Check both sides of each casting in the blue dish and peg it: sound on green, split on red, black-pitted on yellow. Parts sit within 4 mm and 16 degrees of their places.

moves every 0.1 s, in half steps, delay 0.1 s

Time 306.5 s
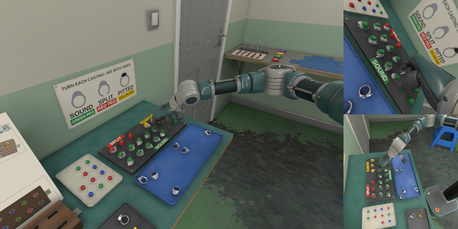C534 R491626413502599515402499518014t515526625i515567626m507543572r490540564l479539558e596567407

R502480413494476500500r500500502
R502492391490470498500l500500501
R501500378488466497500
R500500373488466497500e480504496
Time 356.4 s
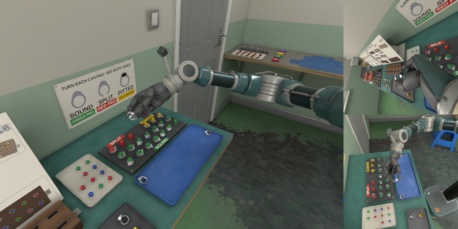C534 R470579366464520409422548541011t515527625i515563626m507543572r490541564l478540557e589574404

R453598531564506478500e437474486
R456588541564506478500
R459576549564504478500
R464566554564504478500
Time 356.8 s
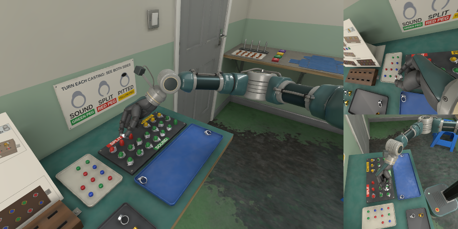C534 R460601373469563429431536562011t515527625i515563626m507543572r490541564l478540557e576570401

R464556559564506478500
R468546560562506479500
R471542557557504480500e438482461
R477538547547504484500
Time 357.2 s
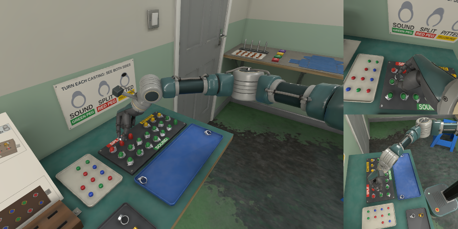C534 R453615387480592465437515576011t515527625i515563626m507543572r490541564l478540557e562566394

R482532534537502489500
R493526517522502494500
R499518504
R503510499
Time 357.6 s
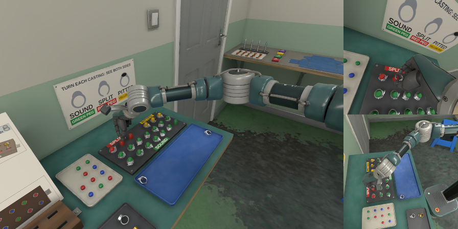C534 R449623397489599491439501579011t515527625i515563626m507543572r490541564l478540557e554565388

hold
hold
hold
R499502497
R499508497
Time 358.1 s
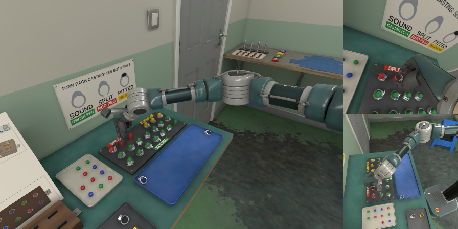C534 R449624397489599492440500580011t515527625i515563626m507543572r490541564l478540557e554566388

R499516497
R501520498
R501520496
R501516496
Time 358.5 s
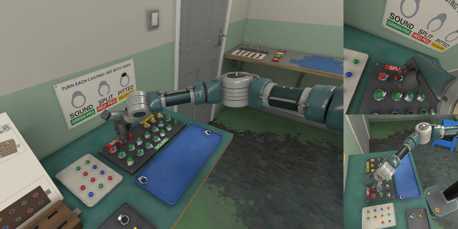C534 R449628397489599491440500580011t515527625i515563626m507543572r490541564l478540557e553568387

R501512498
R503508499
hold
hold
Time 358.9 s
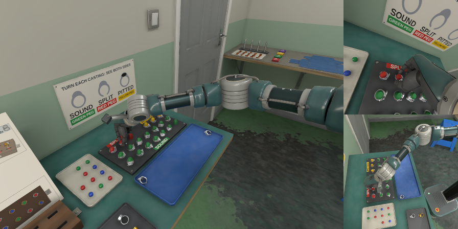C534 R449631397489599491440500580011t515527625i515563626m507543572r490541564l478540557e553569387

R501498498
hold
Rt500502499i500499499m500500499r500500499
Rt500501500i500499500r500500499
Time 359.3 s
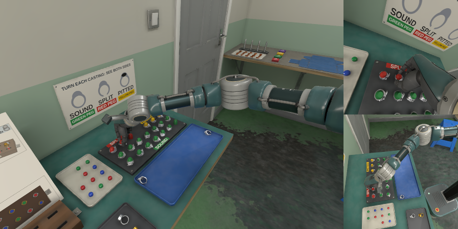C534 R449631397489599491440500580011t515527625i515563626m507543572r490541564l478540557e553569387

R501496496t500499500i500501500m500500501r500500501
R501492496i500501500m500500501r500500501
R501486498t500498500i500502500
R503476499t500497500i499503500
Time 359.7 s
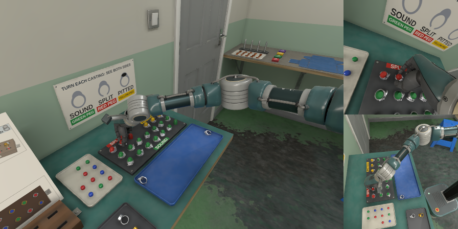C534 R449630397489599491440500580013t515526625i515564626m507543573r490540564l478540557e553569387

R507466498500498500500t501496500i500506500r500500501l500500501
R527464502501492498500t501498500m500500501
R550468509503484499500r500500501e550480543
R581480519503476499500r500500501l501500501e580482559
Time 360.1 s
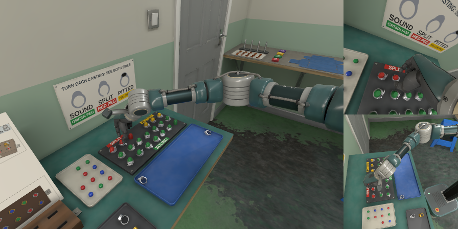C534 R451625397489599491438500578019t515523625i515569626m507543573r490540565l478540558e555567389

R602492521503470497500t500501500e604488563
R615500524503468497500e615492558
R620502523503466497500m499500501l500499501
R622502524503464497500
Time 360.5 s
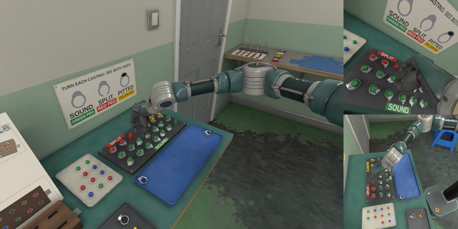C534 R471622402492599493424498565019t515523625i515570626m507543574r490540566l479540559e576563402

R622500524506462496500
R621498526506462496500
R621500526503464497500
R623500527503464497500
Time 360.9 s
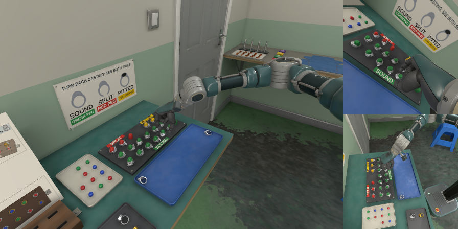C534 R496622408496600496409498542018t515524625i515570626m506543574r490540566l478539560e602561409

R622502524503464497500
R617506525503464497500
R609514523503468497500
R590516518503474497500
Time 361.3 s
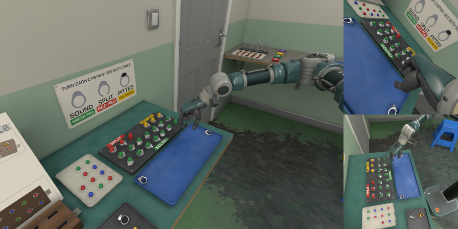C534 R522623414498600498402499518018t515524625i515570626m506543574r490540566l478539560e627557407

R566516513503480497500
R536510506501488498500
hold
hold
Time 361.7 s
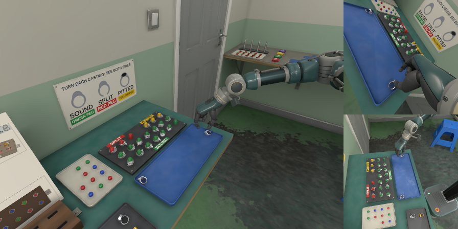C534 R536626417500600500400500503018t515524625i515570626m506543574r490540566l478539560e638554404

hold
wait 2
R501498498
R501496498
hold
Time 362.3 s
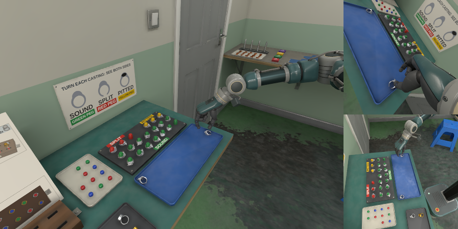C534 R536626418500600500400500503018t515524625i515570626m506543574r490540566l478539560e638554404

hold
hold
R501512498
R501524498
R501528496
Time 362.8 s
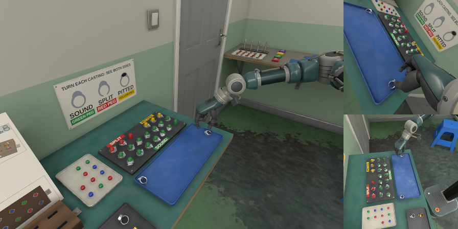C534 R536626418500600500400500503018t515524625i515570626m506543574r490540566l478539560e637554404

R501524496
R501520496
R499514497
R491506494
